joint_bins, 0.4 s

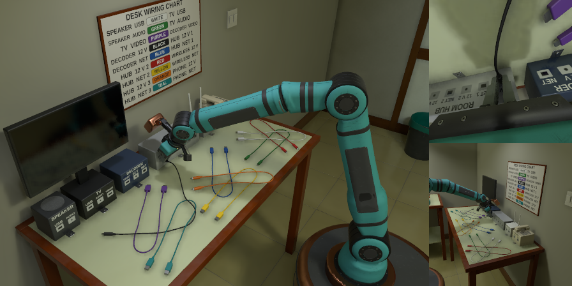R joints 20 13 100 -19 39 34, 810 -316 55, 38 -35 -86, 66 75 -1, 10. Base. Camera 723 928 915, -8 -84 -54, -100 9 0

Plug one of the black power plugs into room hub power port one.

129 130 126 129 128 127 0 128 128 128
